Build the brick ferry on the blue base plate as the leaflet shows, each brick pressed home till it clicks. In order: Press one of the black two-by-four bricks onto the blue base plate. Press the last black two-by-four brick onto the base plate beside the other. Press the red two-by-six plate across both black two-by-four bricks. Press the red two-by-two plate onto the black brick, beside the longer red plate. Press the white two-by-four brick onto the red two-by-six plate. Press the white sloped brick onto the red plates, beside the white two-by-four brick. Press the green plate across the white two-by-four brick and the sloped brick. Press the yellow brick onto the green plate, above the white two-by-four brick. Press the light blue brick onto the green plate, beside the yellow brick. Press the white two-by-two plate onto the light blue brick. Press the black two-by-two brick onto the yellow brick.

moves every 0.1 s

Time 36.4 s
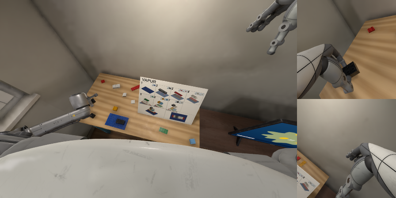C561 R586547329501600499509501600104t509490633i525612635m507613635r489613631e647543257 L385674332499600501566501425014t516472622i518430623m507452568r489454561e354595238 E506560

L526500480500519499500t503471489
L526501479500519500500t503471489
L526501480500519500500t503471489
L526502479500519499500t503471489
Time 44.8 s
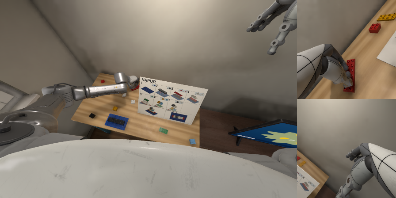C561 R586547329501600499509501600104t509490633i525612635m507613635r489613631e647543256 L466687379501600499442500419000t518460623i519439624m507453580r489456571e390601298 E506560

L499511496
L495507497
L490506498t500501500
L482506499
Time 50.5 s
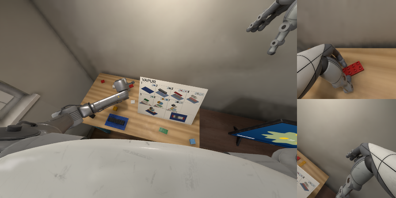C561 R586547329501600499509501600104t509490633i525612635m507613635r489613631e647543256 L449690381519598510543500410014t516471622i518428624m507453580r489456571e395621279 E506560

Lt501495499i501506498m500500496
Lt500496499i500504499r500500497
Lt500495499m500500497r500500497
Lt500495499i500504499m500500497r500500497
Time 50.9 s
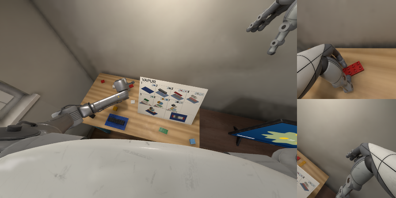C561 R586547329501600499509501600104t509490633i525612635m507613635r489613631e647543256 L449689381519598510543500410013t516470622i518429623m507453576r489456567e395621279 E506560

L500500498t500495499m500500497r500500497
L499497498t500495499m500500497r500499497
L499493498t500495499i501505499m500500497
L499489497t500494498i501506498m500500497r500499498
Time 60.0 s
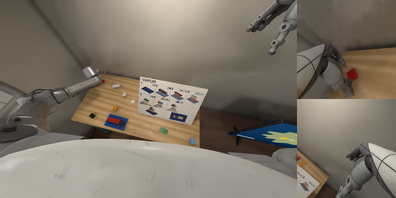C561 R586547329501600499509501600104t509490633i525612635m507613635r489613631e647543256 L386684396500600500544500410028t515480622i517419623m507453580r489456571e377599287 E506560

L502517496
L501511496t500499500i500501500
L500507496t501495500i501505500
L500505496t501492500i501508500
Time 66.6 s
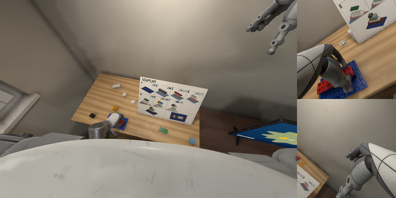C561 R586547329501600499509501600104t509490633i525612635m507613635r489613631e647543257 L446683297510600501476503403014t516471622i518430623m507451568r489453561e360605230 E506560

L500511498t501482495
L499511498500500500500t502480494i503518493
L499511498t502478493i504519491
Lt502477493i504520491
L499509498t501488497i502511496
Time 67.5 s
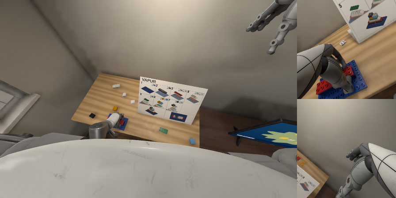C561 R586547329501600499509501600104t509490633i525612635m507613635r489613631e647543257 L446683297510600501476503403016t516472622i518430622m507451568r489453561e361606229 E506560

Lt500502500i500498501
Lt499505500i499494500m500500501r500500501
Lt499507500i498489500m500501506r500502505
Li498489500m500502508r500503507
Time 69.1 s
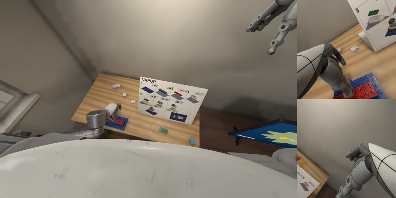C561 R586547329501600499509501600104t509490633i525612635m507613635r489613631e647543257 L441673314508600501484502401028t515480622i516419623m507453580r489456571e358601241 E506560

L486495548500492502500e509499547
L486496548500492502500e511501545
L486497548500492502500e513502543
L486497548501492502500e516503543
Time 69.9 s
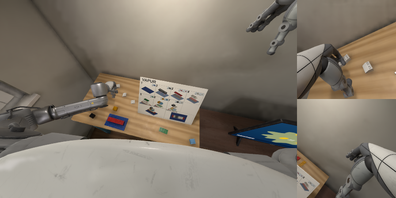C561 R586547329501600499509501600104t509490633i525612635m507613635r489613631e647543256 L428670357503600501508500400028t515480622i516419623m507453580r489456571e364599268 E506560

L486503547500492502500e528506542
L487506544500492502500e531507540
L489510536500494502500
L491513526
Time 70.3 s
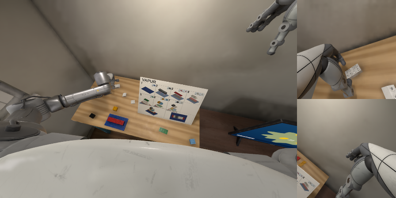C561 R586547329501600499509501600104t509490633i525612635m507613635r489613631e647543256 L423673377500600499519499402028t515480622i516419623m507453580r489456571e371600279 E506560

L495514514501499501500
L497512504
L499508499
hold
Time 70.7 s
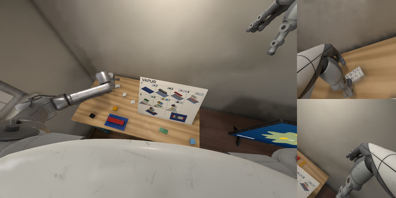C561 R586547329501600499509501600104t509490633i525612635m507613635r489613631e647543256 L421677381500600500520500402028t515480622i516419623m507453580r489456571e375602281 E506560

hold
hold
L500506498
L500512497
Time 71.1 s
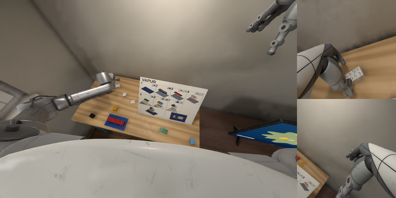C561 R586547329501600499509501600104t509490633i525612635m507613635r489613631e647543256 L421679381499600500520500402028t515480622i516419623m507453580r489456571e375603281 E506560

L500516497
L500518498500500499500
L500517498
L500515498t500499501i500502500
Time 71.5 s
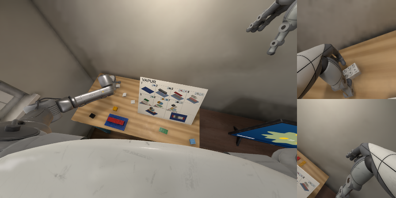C561 R586547329501600499509501600104t509490633i525612635m507613635r489613631e647543256 L422686381500600500519500402028t515480622i516419623m507453580r489456571e378606280 E506560

L500511498t501496501i501505500
L500507498
L500504498t501496500i501505500
Lt501495500i501505500
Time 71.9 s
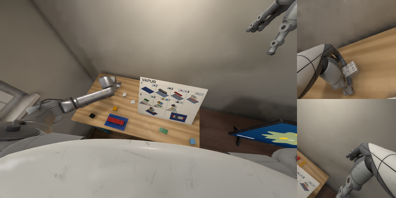C561 R586547329501600499509501600104t509490633i525612635m507613635r489613631e647543256 L422688381500600500520500402020t515475622i518424623m507453580r489456571e379608280 E506560

Lt501495500i500505500
Lt501495500i500505500
Lt500499500i500501500
Lt501489497i502511496m500500498r500500499
Lt502478492i504521490m500500496r500500497
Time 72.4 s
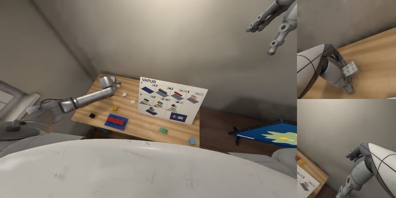C561 R586547329501600499509501600104t509490633i525612635m507613635r489613631e647543256 L422688381500600500520500402015t516472623i518428624m507453580r489456571e379608280 E506560

L499499498t503470488i506528485
L499497498t502472489m500500496r500500497
L500493498t503470488i506527485m500500497r500500497
L500488497t503470488m500500497r500500497e508495516
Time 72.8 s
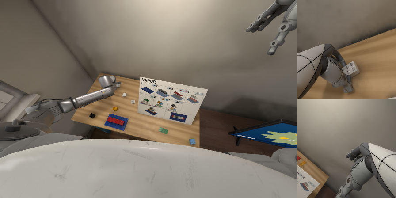C561 R586547329501600499509501600104t509490633i525612635m507613635r489613631e647543256 L421686381500600500520500402013t516471622i518430623m507453575r489456567e379607280 E506560

L501482490500501500500t503470488m500500497r500500497e501491513
L501479482500502500500t503470488m500500497r500499497
L502481468500505500500t503470488m500500497r500499497
L504485456499507500500t503470488m500500497r500499497
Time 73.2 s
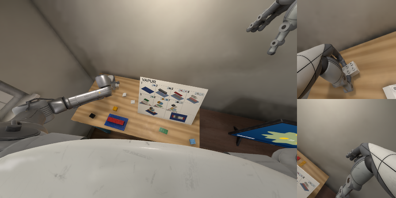C561 R586547329501600499509501600104t509490633i525612635m507613635r489613631e647543256 L422678376500600501517501402013t516471622i518429623m507453572r489455564e371602276 E506560

L505490448499508500500t503470488m500499497
L505495445499509500500t503470488r500499498e487494485
L505499444499510500500t503470488m500499498e488493485
L505500445499510500500t503470488m500499499r500499499e490494484
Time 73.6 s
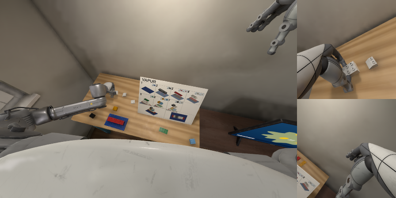C561 R586547329501600499509501600104t509490633i525612635m507613635r489613631e647543256 L425673352500600500503500400014t516471622i518429623m507452568r489454561e361598263 E506560

L505501444499510500500t503470488e491496483
L505502444499510500500t503470488e492496483
L505503444500510499500t503470488e493496483
L506503444500510499500t503470488e494496484
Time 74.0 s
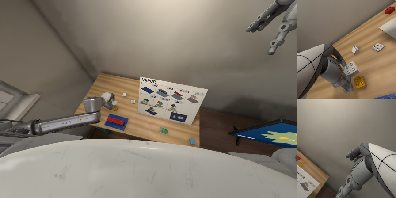C561 R586547329501600499509501600104t509490633i525612635m507613635r489613631e647543256 L428673328500600501488501401014t516470622i518429623m507451568r489454560e355594249 E506560

L505504445499509500500t503470488e495496485
L505505447499508500500t503470488e497497487
L504506455499507500500t503470488
L503507465t502470488
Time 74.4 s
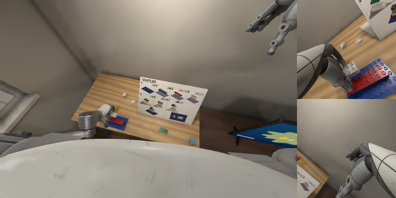C561 R586547329501600499509501600104t509490633i525612635m507613635r489613631e647543257 L430674307500600500476500403014t516470622i518429623m507451568r489454560e352592237 E506560

L502509477500502500500t502470488
L501509488t502470488
L500506495499500499500t502470488
Lt502470488
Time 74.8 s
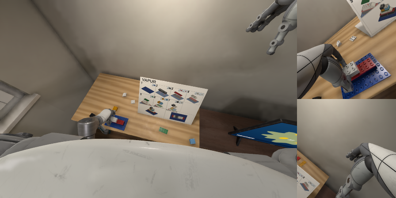C561 R586547329501600499509501600104t509490633i525612635m507613635r489613631e647543257 L431677301500600500474500403014t516470622i518429623m507451568r489454560e352593232 E506560

L499502498500500500500t502470488
Lt502470488
Lt502470488
L499501499t502470488
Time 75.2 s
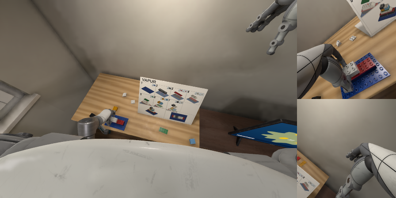C561 R586547329501600499509501600104t509490633i525612635m507613635r489613631e647543257 L431677301500600500474500403014t516470622i518429623m507451568r489454560e352593232 E506560

L499503500500499501500t502470488
L498505500t502470488
L499506499t502470488
L499505499t502470488
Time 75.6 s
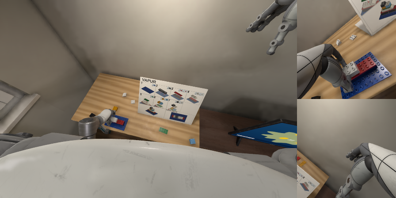C561 R586547329501600499509501600104t509490633i525612635m507613635r489613631e647543257 L431678301499600500475499403014t516470622i518429623m507451568r489454560e353594232 E506560

L499505498t502470488
L499506498t502470488
Lt502470488
Lt502470488
Lt502470488
Lt502470488
Lt502470488
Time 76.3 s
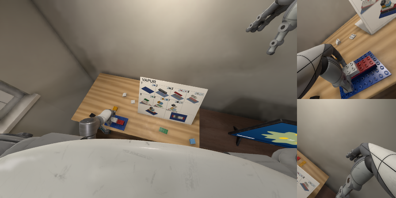C561 R586547329501600499509501600104t509490633i525612635m507613635r489613631e647543257 L431680301499600500475499403014t516471622i518429623m507451568r489454560e353595232 E506560

L500506498t502470488
L500509498t502470488
L499512498t502470489
L499514498t502470489i506527486
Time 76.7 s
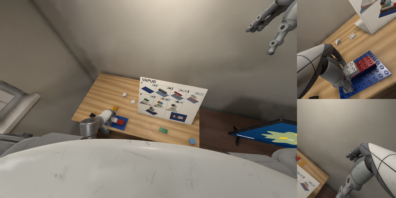C561 R586547329501600499509501600104t509490633i525612635m507613635r489613631e647543257 L431681302499600500475500403015t516471621i518430622m507451568r489454560e354596232 E506560

L499514498t503470489
L499513498t503470489
Lt503470489i505526487
L499512497499500500500t502476493i504520491
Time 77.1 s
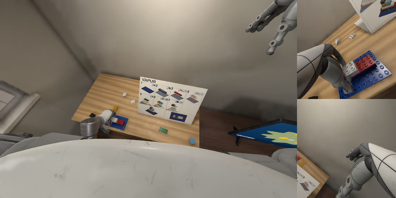C561 R586548330501600499509501600104t509490633i525612635m507613635r489613631e647543258 L431681302499600500475500403015t516472621i518430622m507451568r489454560e354596232 E506560

L499508497t500492499i501507498
L499504497t500501500i499500500
L499501497
L499499497t500501500i500499500
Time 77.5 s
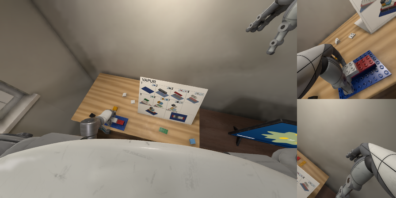C561 R586547329501600499509501600104t509490633i525612635m507613635r489613631e647543257 L431681301499600499475499403018t516474621i518429622m507451568r489454560e354596231 E506560

L499498498t500501500
L499498498t500502500i500497500
Lt499506500i499492500m500501504r500501503
Lt499506501i498490501m500502507r500502506
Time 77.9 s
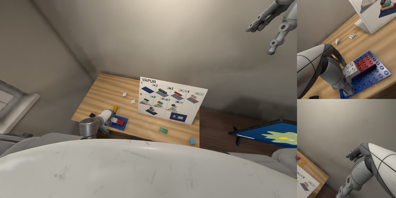C561 R586547329501600499509501600104t509490633i525612635m507613635r489613631e647543257 L431680301499600499475499403024t515478621i517423622m507452570r489454562e354595232 E506560

Lt500504501i499493501m500502508r500503507
Lm500501508r500502507
Lr500501505
L500497499m500499504
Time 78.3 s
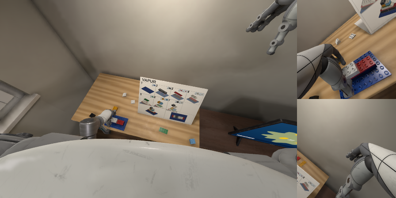C561 R586547329501600499509501600104t509490633i525612635m507613635r489613631e647543257 L431680301499600499475499403028t515480622i517419623m507454579r489457570e354595232 E506560

L500492499r500500502e500498522
L500485501
L501481506
L504482519
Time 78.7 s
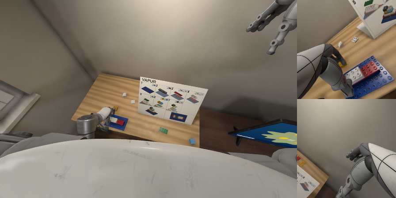C561 R586547329501600499509501600104t509490633i525612635m507613635r489613631e647543257 L431673304499600499475499403028t515480622i517419623m507453580r489457571e352591235 E506560

L507488531
L509493540
L510496545e516510554
L511498548500497500500e520512554
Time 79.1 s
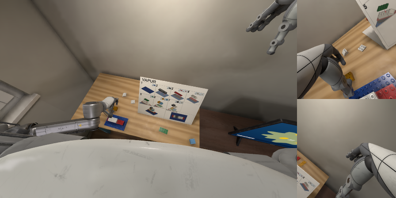C561 R586547329501600499509501600104t509490633i525612635m507613635r489613631e647543257 L435669323499600499476499403028t515480622i517419623m507453580r489457571e354593249 E506560

L510499548501494500500e524516550
L511501548501493500500
L511504547501493500500
L511506546501493500500
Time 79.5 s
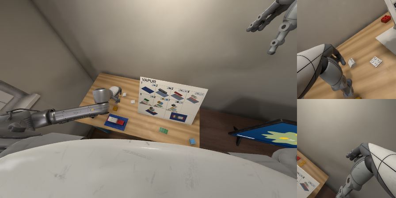C561 R586547329501600499509501600104t509490633i525612635m507613635r489613631e647543257 L440670344500600499486499401028t515480622i517419623m507453580r489457571e362599264 E506560

L510509543501493500500e534516541
L507514535501494500500e532514535
L505517524501496500500
L502515512
